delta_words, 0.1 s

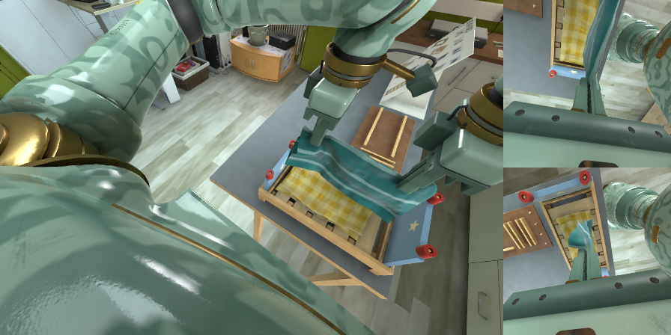R 254 253 139, 0 100 -1, -60 -1 -80, 2. L 127 251 237, 0 100 0, -59 0 -81, 3. Base. Head 37 56. Camera 544, 0 83 56, 100 0 0

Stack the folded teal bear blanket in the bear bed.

R left 1 down 2 near 1 open 1 L left 1 down 2 near 1 open 1 B500500500
